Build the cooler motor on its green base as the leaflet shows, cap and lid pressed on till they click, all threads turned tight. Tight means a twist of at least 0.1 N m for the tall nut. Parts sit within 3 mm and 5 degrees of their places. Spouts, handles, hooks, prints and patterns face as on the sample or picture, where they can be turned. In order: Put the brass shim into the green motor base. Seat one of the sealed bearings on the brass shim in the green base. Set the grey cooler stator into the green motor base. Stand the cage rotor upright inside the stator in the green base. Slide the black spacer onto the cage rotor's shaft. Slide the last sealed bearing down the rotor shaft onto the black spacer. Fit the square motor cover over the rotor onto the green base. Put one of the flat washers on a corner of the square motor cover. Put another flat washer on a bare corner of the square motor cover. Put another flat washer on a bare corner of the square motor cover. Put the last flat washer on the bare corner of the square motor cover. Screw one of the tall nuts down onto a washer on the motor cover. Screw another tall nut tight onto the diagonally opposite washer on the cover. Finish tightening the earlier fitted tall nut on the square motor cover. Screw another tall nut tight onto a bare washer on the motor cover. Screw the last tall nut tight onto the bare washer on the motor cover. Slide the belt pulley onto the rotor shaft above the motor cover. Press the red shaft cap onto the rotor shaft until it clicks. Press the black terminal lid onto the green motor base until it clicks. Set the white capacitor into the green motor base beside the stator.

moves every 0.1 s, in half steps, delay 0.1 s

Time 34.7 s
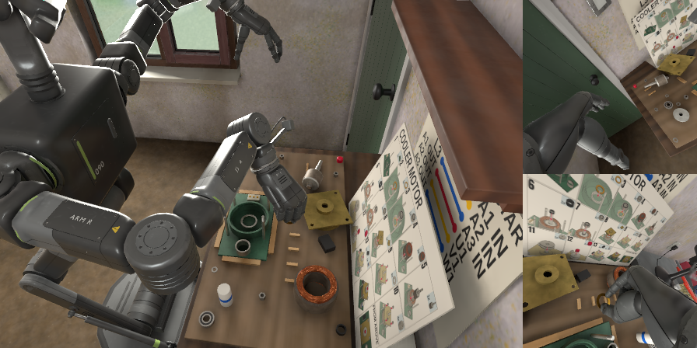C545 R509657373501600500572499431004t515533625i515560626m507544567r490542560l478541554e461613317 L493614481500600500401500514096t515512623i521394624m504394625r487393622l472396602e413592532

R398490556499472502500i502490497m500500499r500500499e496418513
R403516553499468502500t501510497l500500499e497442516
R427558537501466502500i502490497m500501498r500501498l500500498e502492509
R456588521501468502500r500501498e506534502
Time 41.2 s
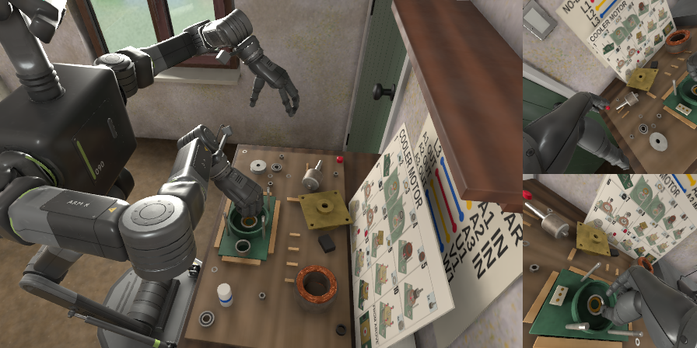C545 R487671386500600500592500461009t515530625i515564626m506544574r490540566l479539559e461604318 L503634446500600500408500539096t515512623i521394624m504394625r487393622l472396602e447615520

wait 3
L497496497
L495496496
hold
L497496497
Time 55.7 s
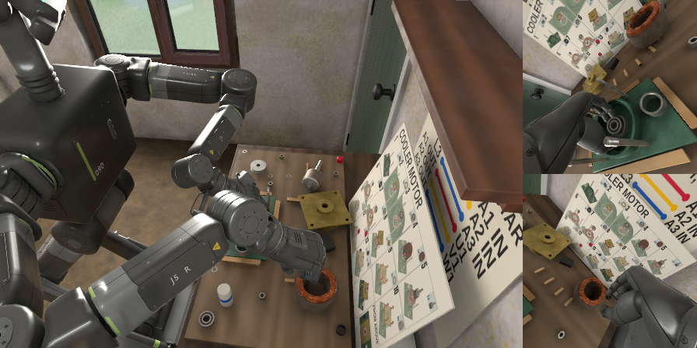C545 R514648332500600501599500513009t515530625i515564626m506544574r490540566l479539559e430601277 L486679387504598519400504500029t515475624i524430626m506431625r490460566l479461560e480625454

Lt501496499i499504499m500502499
Lt502485496i499509498m500507497r500499498l500499498
L498494501t502481494i499512497m500509496r500500497l501500497e502488501
L499490502498500501500e503476503
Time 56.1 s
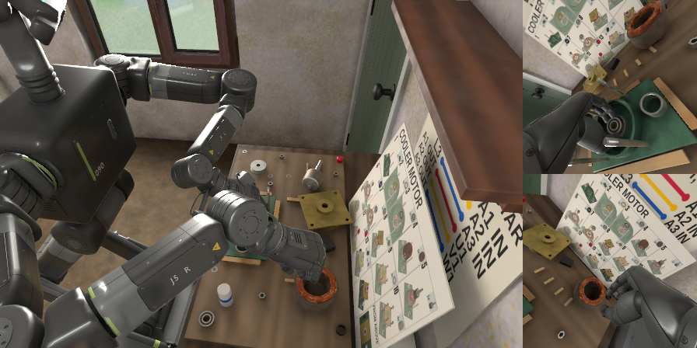C545 R514648332500600501599500513009t515530625i515564626m506544574r490540566l479539559e430601277 L486679386504598519400504500027t515474624i524431625m506433626r490460566l479461560e480625453

L499486502491502502500t502482495i498512497m500510496r500500497l501500497e504468516
L499486504484504504500t501488496i499506498m500508497r500500497e502480530
L501482504478506504500t502487495l500500497
L500486506477508506500t501492498i500504500m499506499r500500497l500500498
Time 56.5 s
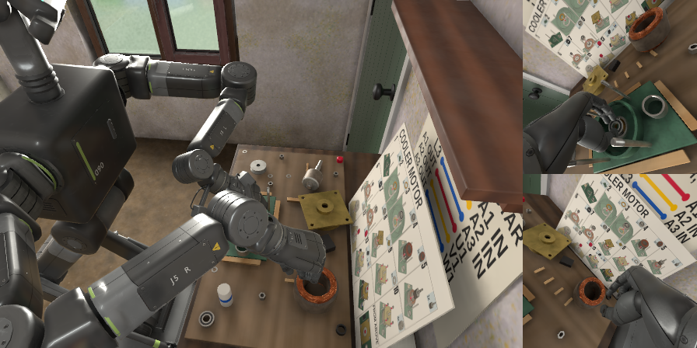C545 R514648332500600501599500513009t515530625i515564626m506544574r490540566l479539559e430601277 L486677386503599515400503500014t515466623i523438624m506435624r490460562l479461556e480620456

L500490506482506505500t500496499i500503500m500504500r500499498l500499498
L499494504t498514506i501493503m500495504r500500506l500500506
L499496502496500501500t498509505i501499502m501499503l500500506
Lm500500503
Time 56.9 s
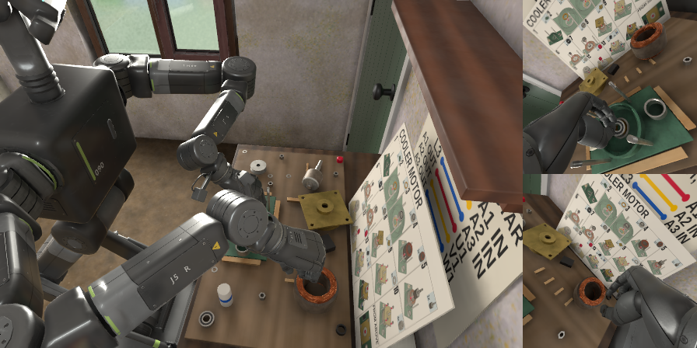C545 R514648332500600501599500513009t515530625i515564626m506544574r490540566l479539559e430601277 L486675387500600502400500505000t516456620i523442624m506444623r490460560l479461554e480621464

L499498502498500499500t500498501i500504500m500504500
Lt500496500i500505500m500505500
Lt500496500i500504500m500505500
Lt500505500i500497500m500495500
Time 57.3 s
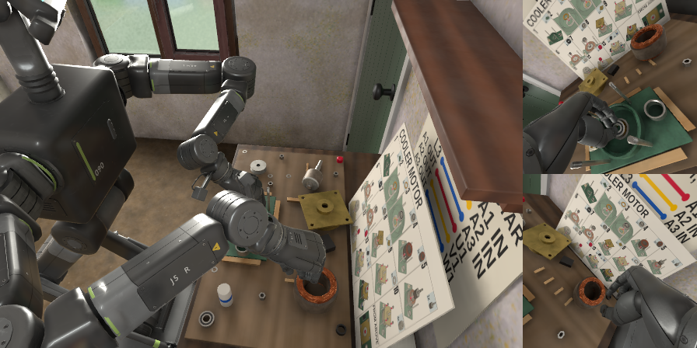C545 R514648332500600501599500513009t515530625i515564626m506544574r490540566l479539559e429601277 L486675386500600501400500505003t515461624i524443625m506445625r490460566l479461559e479621464

hold
hold
hold
hold
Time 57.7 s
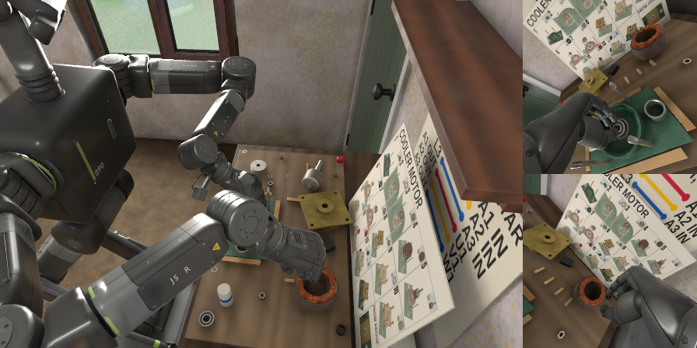C545 R514648332500600501599500513009t515530625i515564626m506544574r490540566l479539559e430601277 L486675386500600501400500505010t515466624i524441625m506440625r490460566l479461559e479621464

hold
L498502501
L498504501498500499500
L498506501
L498504501
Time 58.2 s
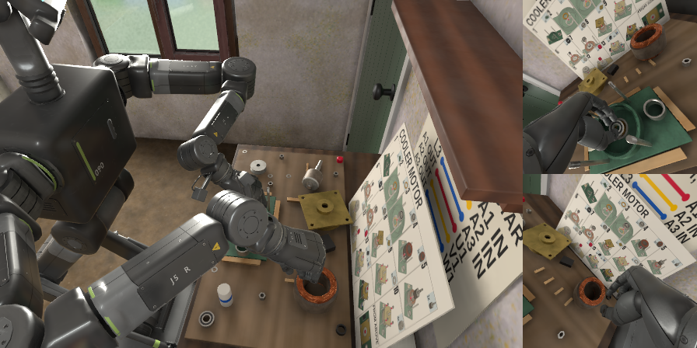C545 R514648332500600501599500513009t515530625i515564626m506544574r490540566l479539559e430601277 L486676386500600500400500505011t515466624i524440625m506440625r490460566l479461559e479622464

L498504499
L496504499
L496504499
L498506501
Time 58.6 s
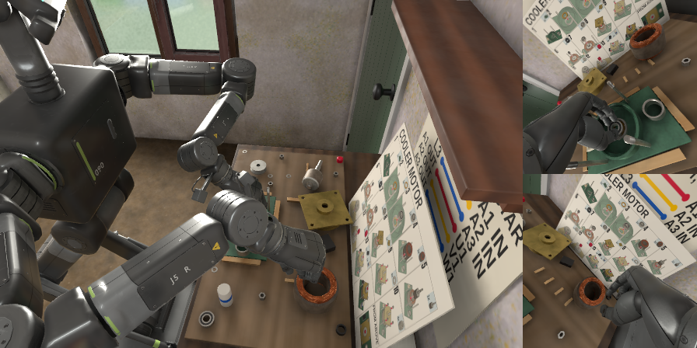C545 R514648332500600501599500513009t515530625i515564626m506544574r490540566l479539559e430601277 L486677386501600500400501505011t515466624i524440625m506440625r490460566l479461560e479622464

L499506502
L499508504m500499501
hold
Lm500498502
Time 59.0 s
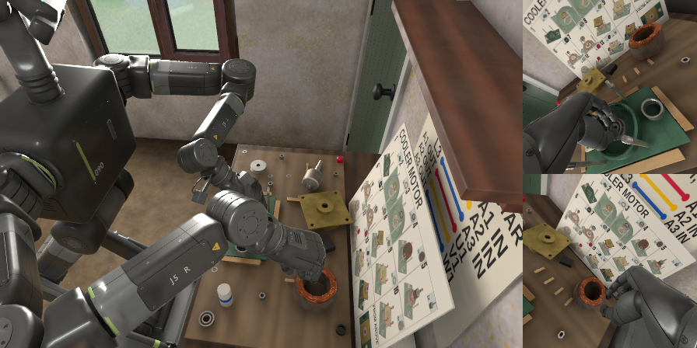C545 R514648332500600501599500513009t515530625i515564626m506544574r490540566l479539559e430601277 L486677386501600500400501505011t515466624i524440625m506441624r490460566l479461560e479623464

hold
Lm500497502
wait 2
L498504501t500500501m500496503
L496502499
Lm501495503
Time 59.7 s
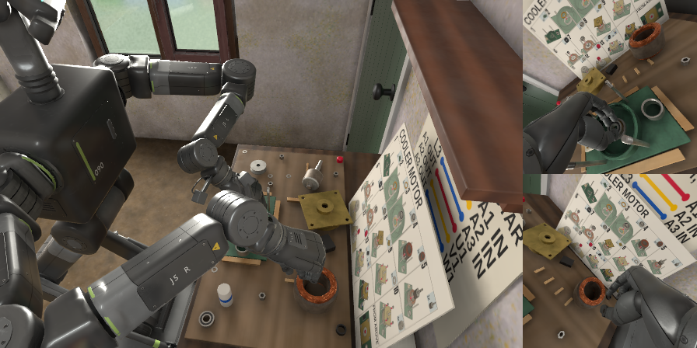C545 R514648332500600501599500513009t515530625i515564626m506544574r490540566l479539559e430601277 L486677385501600500400501505011t515466624i524440625m506442624r490460566l479461560e479623464

hold
L499506502m501495502
Lt500500499
hold
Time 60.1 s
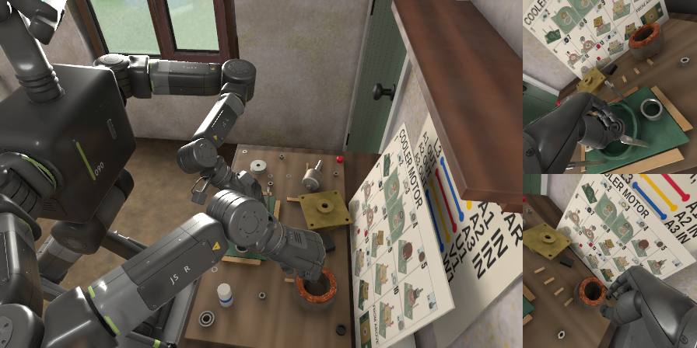C545 R514648332500600501599500513009t515530625i515564626m506544574r490540566l479539559e430601277 L486677385501600500400501505011t515466625i524440625m506441625r490460566l479461560e479623463

L497504503
Lm500494503
hold
hold
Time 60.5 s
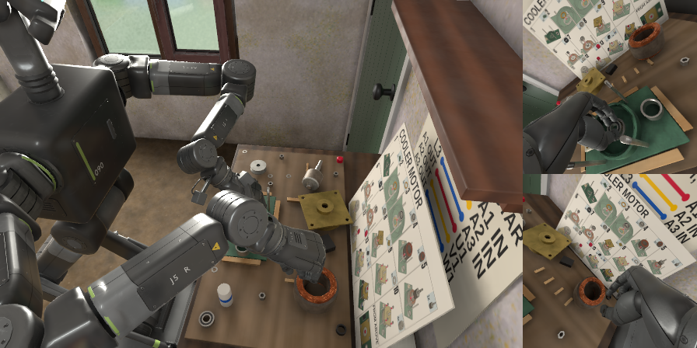C545 R514648332500600501599500513009t515530625i515564626m506544574r490540566l479539559e430601277 L486677385501600500400501505011t515466624i524440625m506441625r490460566l479461560e479623463

L499504502
L500504500m501494502
hold
L499504498m501493503
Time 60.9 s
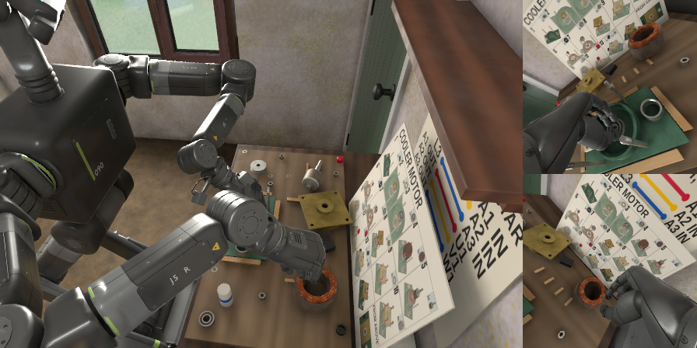C545 R514648332500600501599500513009t515530625i515564626m506544574r490540566l479539559e430601277 L486677385501600500400501505011t515466624i524440625m506441625r490460566l479461560e479623463

hold
L496502501m500496502
hold
Lm500498501
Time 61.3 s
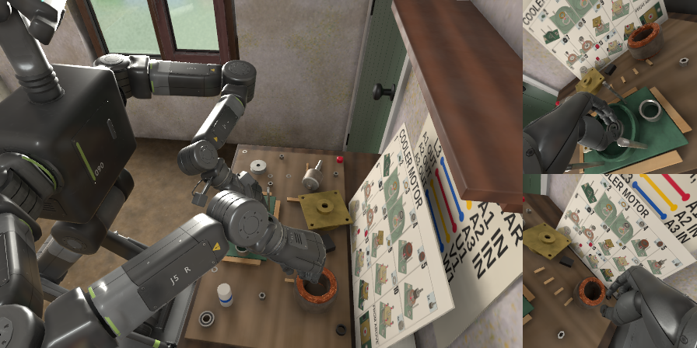C545 R514648332500600501599500513009t515530625i515564626m506544574r490540566l479539559e430601277 L486678384501600500400501504013t515466624i524440625m507437626r490460566l479461560e479623463

L497502503
L498502506m499500500
Lm499501500
hold
Lm500502500
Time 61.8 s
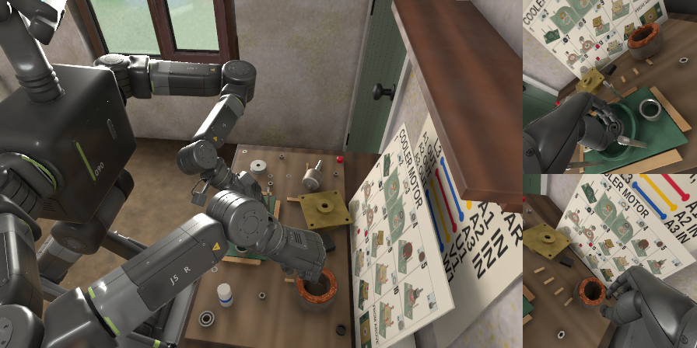C545 R514648332500600501599500513009t515530625i515564626m506544574r490540566l479539559e430601277 L486678385501600500400501505013t515466624i524440625m506437626r490460566l479461560e479623463

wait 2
L498498506m500502499
L500498508
L502504509
L500510506499500502500
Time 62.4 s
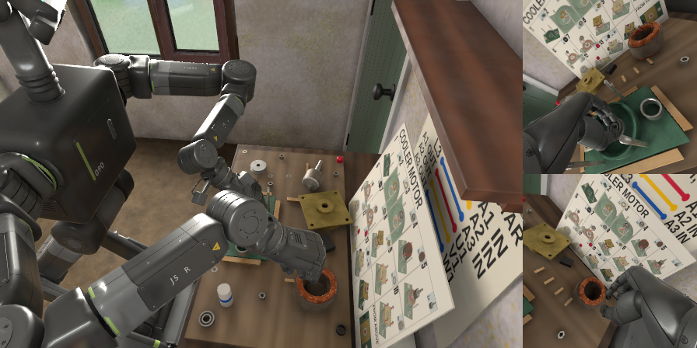C545 R514648332500600501599500513009t515530625i515564626m506544574r490540566l479539559e430601277 L486678385500600500400500505012t515466624i524440625m506440625r490460566l479461560e479623464

L499512504501500504500
L499514504502500507500
L499518504505500504500
L495522503507500498500t501496499m500501500
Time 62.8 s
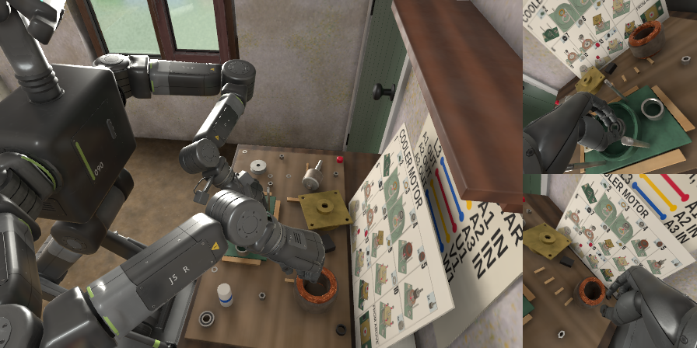C545 R514648332500600501599500513009t515530625i515564626m506544574r490540566l479539559e430601277 L487678386499600500400499505012t514468624i523441625m506441625r490460566l479461560e479624464

L494524505502500494500t502490497i500502499m500502499r500499498l500500498
L494526507497500495500t502484495i499504499m500504498r500500497
L496528507493500502500t503483495i499505499m500505498l501500497
L500528508494500507500t503481494i499506499m500505498r500500497
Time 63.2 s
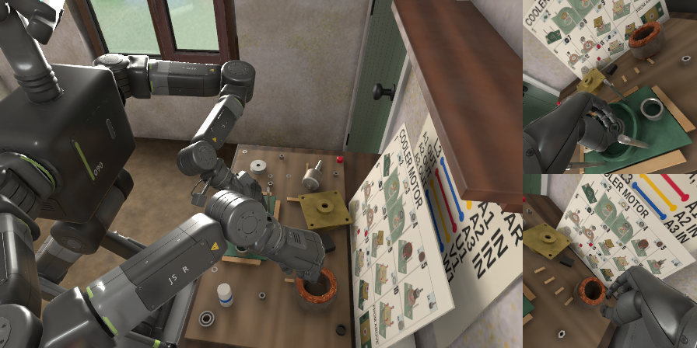C545 R514648332500600501599500513009t515530625i515564626m506544574r490540566l479539559e430601277 L487678385503600500400503505011t514468624i523442624m506442624r490460565l479461559e479624464

L502530507500500508500r500500497l501499498
L501530504507500506500t503483495m500501500r500500497l500500498
Lt503487496i500501500m500498501r500500497l500500498
Lt503493498i500497501m500496501l500500498
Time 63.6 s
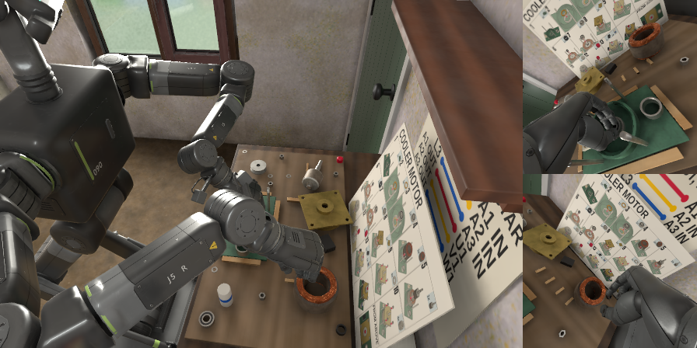C545 R513648332500600501599500513009t515530625i515564626m506544574r490540566l479539559e430601277 L486679386501600498400501505002t513464623i522447623m506448622r490460561l479460555e479625465

Lt502495499i501495502m500496502r500499497l500499498
Lt502497500m500496502l500499498
Li501494502r499499499
L503516505t502498500m500496502r499499501l500499500e501498498
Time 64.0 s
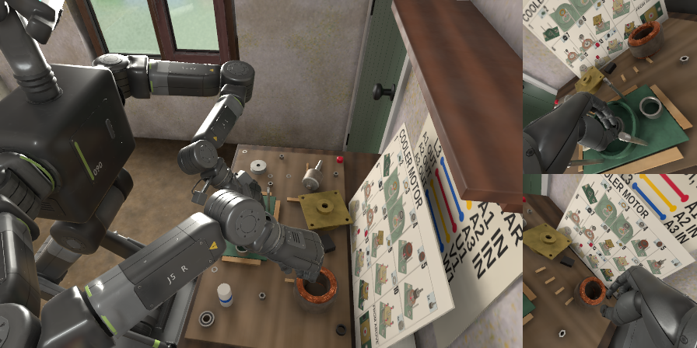C545 R513648332500600501599500513009t515530625i515564626m506544574r490540566l479539559e430601277 L486679385500600498400501505003t513464623i522447622m506446622r491459558l479460553e479625465

L503494505t502501500i501493502m500495502r500501502l500500503
L503472505t502504501i501492503m500493503r500501506l500501503
L503450503t501505501i501493502r500501505l501502506
L499452504
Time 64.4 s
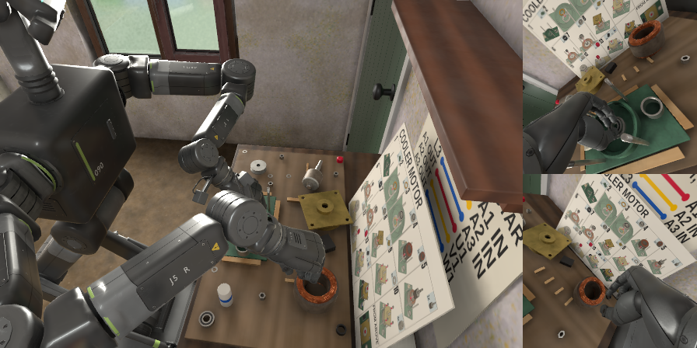C545 R514648332500600501599500513009t515530625i515564626m506544574r490540566l479539559e430601277 L486677386499600500400499505009t515465623i523441624m506441624r490460560l478460555e479623464

L495470503r500500502
Lr500500502
Lr500500502l500500501
hold
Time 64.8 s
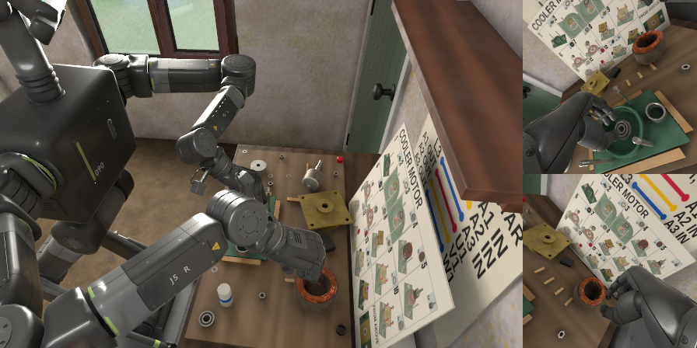C545 R514648332500600501599500513009t515530625i515564626m506544574r490540566l479539559e429601277 L486671386500600500400500505016t515468624i524438625m506438625r490460565l479461559e480620465

hold
hold
Rt500498500i500503500m500500501
Rt500483502i499521500m499502509r500499505l500499502
Rt499461499i499539496m498527535r498509529l500500517
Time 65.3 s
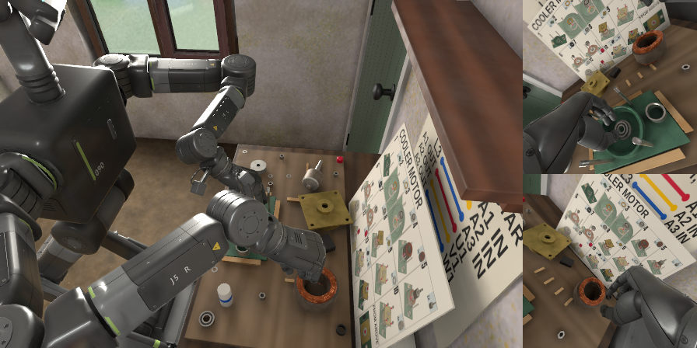C545 R514648332500600501599500513009t515530625i515564626m506544574r490540566l479539559e430601277 L486671386500600500400500505016t515469624i524438625m506438625r490460566l479461560e480620465

Rt500446488i502555485m497565539r495544548l497519540
Rt500452482i503543484m499580523r496579537l492561539
Rt499469482i505524488m500559502r498576513l488583510 L499498502
Rt500486489i505512492m501527493r502546494l493564488
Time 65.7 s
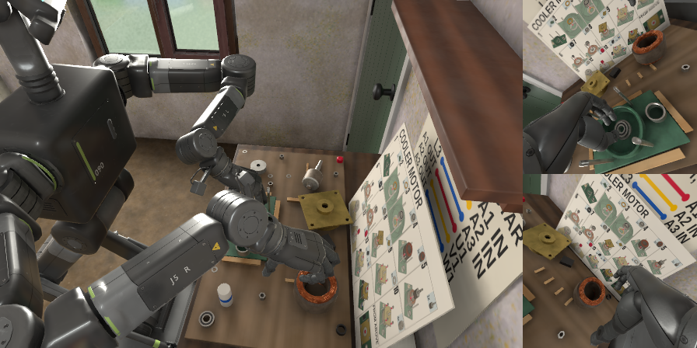C545 R514648332500600501599500513096t515478618i516618615m503599617r485577615l476557600e429601277 L486671386500600500400500505016t515469624i524438625m506438625r490460566l479461560e480620465

Rt502495495m500511495r502518493l498532480
Rr501511494l501510490
R501502504t501507507i500492507m500496505r501498504l503494506 L499486504
R506508508501500498500t500512509i500487510m500488509r500489509 L503462505500502500500
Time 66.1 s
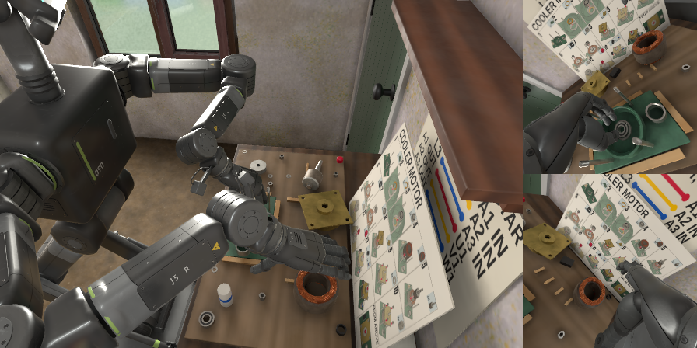C545 R514648332500600501599500513096t515464607i521630607m504629609r487626608l469623585e429601277 L486671386500600500400500505016t515469624i524438625m506438625r490460566l479461560e480620465

R515524513500500494500t500511509i500486510m500487510l502490510 L511434518500504500500e499458525
R523544515500500492500t500510506i500493505m500489508r500493504l501496503 L525418536500508500500e493446546
R528562519501500490500i500495503m500495503r500496502l500496503 L543422559500512500500
R529568521501500490500t500504502i500497502m500497502 L557440575500514500500
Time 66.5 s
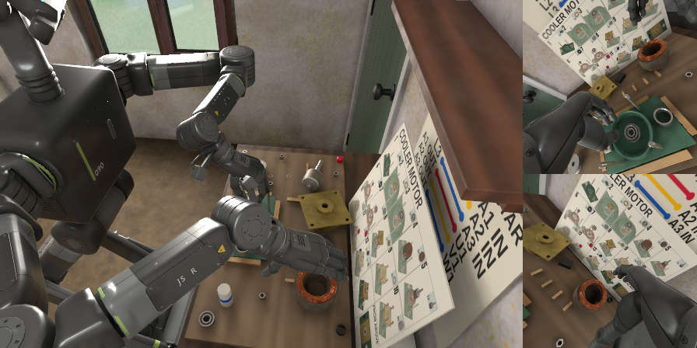C545 R516652333503600501599497513096t515475616i521617617m504618618r487617616l472614595e432603278 L488662388500600500400500506016t515469624i524438625m506438625r490460566l479461560e479613469

R526560518501500490500t500499500i500498501 L568458589500516500500
R515544513t500497498i500496502m500498501 L569470593500518500500
R507528506t500497498i500499500m500499500 L570472594500520500500
R499514502t500501500 L569472591501520498500e452496584
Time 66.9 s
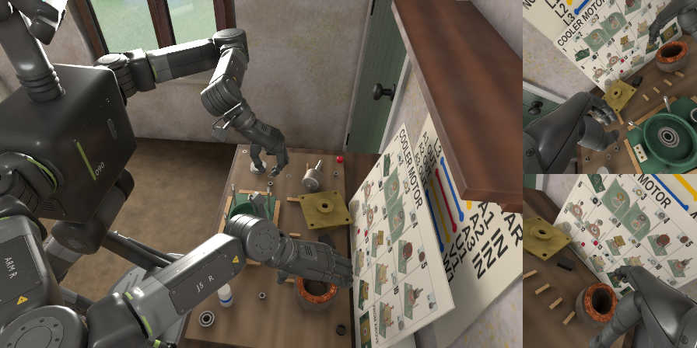C545 R523665337509600502599491513096t515478618i521613620m504614621r488614617l472608600e435610280 L502651405499600500402499518016t515469624i524438625m506438625r490460566l479461560e473609489

R500504500501500498500t500505502i500499500m500499500 L568474589501518498500e454494572
R498500499t500503502i500503499m500501500 L569474591500518500500e454494564
Rt500502501i500501500m500499500 L569476591500518500500
Rt500504501i500498501 L571478592500518500500
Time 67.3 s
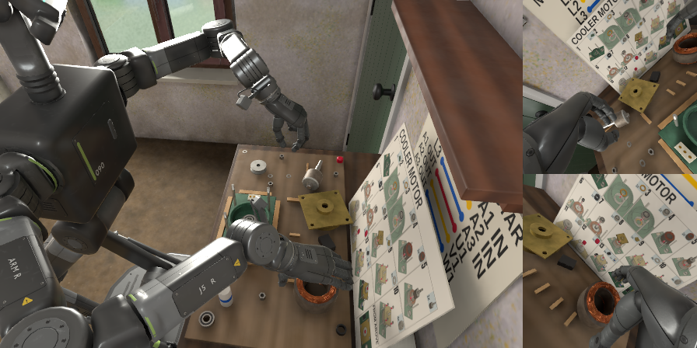C545 R523668337509600502599490513096t515481619i521612620m504612621r488614617l472608600e435611280 L514646421500600500404500529016t515469624i524438625m506438625r490460566l479461560e463608504

Rt500499500i500499501m500501500 L557498575500516500500
Rt500499500 L538522549501512498500
L516534523501506498500
R498498499 L503522509
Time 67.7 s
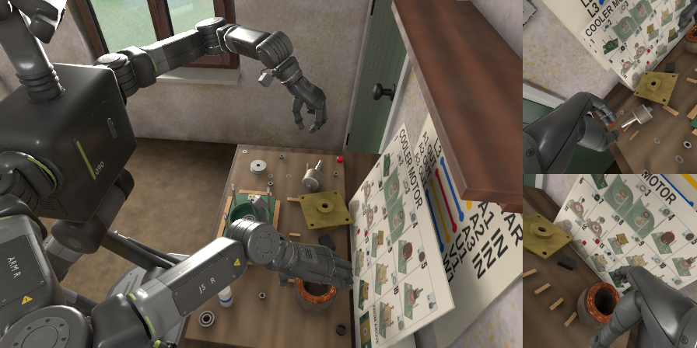C545 R523668337509600502599490513096t515481620i521612621m504613621r488614617l472608600e435611280 L528645438499600500409500541016t515469624i524438625m506438625r490460566l479461560e458610510

L499504502
hold
hold
hold
hold
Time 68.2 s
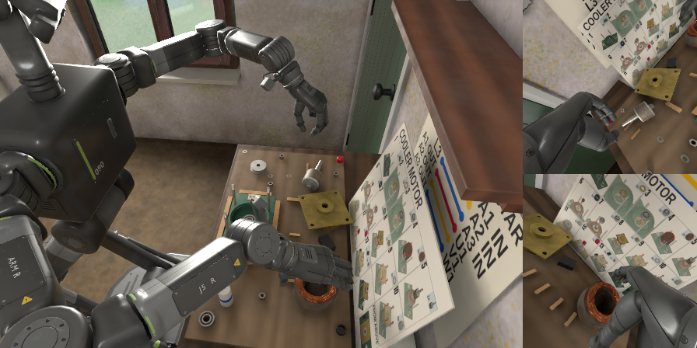C545 R523668337509600502599490513096t515481619i521613621m504614621r488614617l472608600e435611280 L529648439500600500409500541016t515469624i524438625m506438625r490460566l479461560e458611511

L497498497
hold
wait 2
R498512501
R498526501
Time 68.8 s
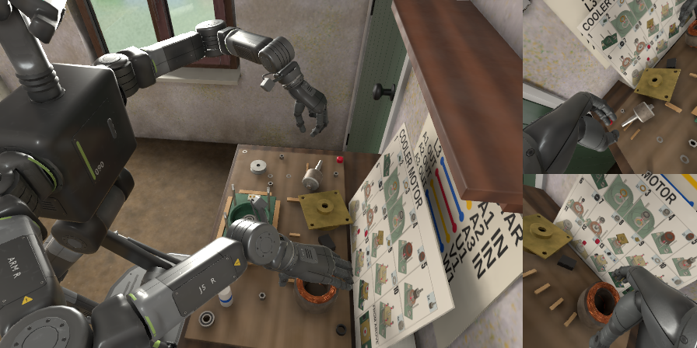C545 R523668337509600502599490513096t515481619i521613621m504614621r488614617l472608600e435611280 L529649439500600500409500541016t515469624i524438625m506438625r490460566l479461560e458611510

R496534499
R498530499
R498528499
R498524501e505506504
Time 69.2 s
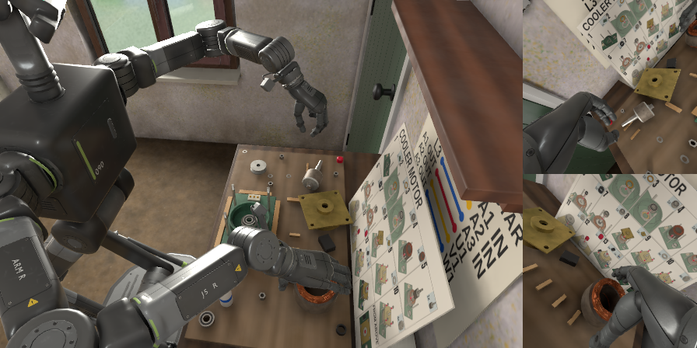C545 R523674337509600502599490513096t515481619i521613621m504614621r488614617l472608600e436614281 L529649439500600500409500541016t515469624i524438625m506438625r490460566l479461560e458611510

R498516499
hold
L498496499
hold
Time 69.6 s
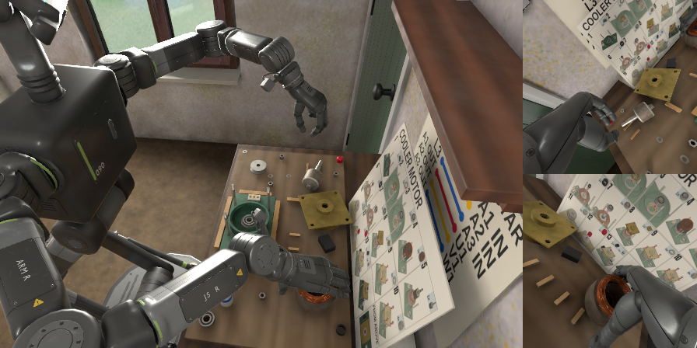C545 R523677337509600502599490513096t515481619i521613620m504614621r488614617l472608600e436615281 L529649439500600500409500541016t515469624i524438625m506438625r490460566l479461560e458612510

hold
Rt500505503i500494503m500495503r500496503l500493504
hold
Rt500506503i500499500m500494503r500495503
Rt500507503m500494502r500494502l499497502
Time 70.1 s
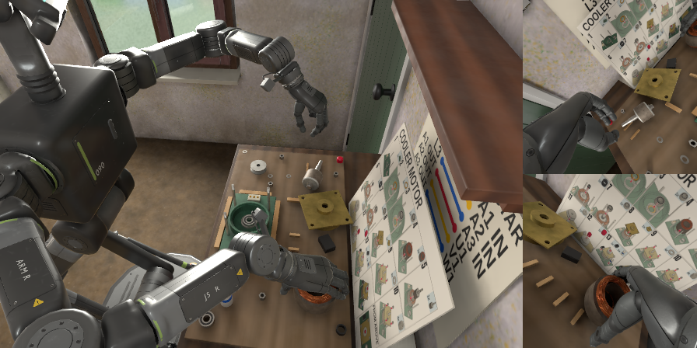C545 R523677337510600502599490513096t515485622i521611622m504609624r488611620l473599605e436615281 L529649439500600500409500541016t515469624i524438625m506438625r490460566l479461560e458612510

Rt500506502m500495501r500494501l499494503
R496498499m500500501r500495501
Rt500504501i500501500m500501500r500494500
Rt500506501r500494500l501496502
